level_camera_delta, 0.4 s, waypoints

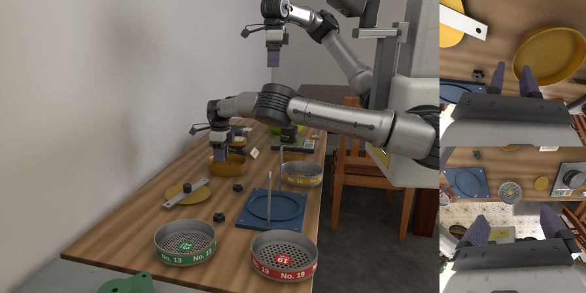R 181 109 1195, 0 100 0, 15 0 99, 94. L -3 438 1164, 1 100 0, 31 0 95, 30. Base. Camera 524, -1 33 95, 100 2 0

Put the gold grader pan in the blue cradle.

R500500499500500500500 L499538503500500501500 B500500500
